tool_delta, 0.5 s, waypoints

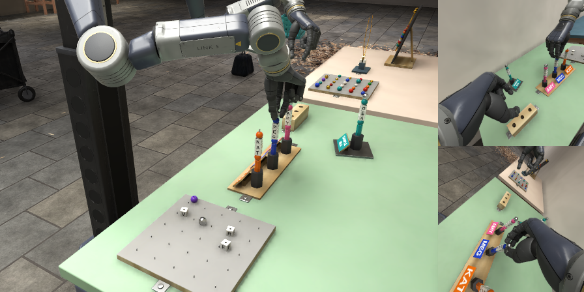R 137 340 816, -1 100 -1, 56 1 83, 6, tips 15 37 125, 24 58 125, 6 57 126, -10 41 63, -21 40 57. L 242 282 1130, -21 91 -36, -63 15 76, 18, tips 15 -23 124, 15 -71 126, 6 -43 74, -10 -40 66, -21 -39 59. Base. Camera 487, 0 47 88, 100 0 0

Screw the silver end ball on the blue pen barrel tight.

R501502500499501622494t501510497i499495499m500494498r500500495l500500496 L500500500500500500499t500500500i500501499m500500500r500500500l500500500 B500500500
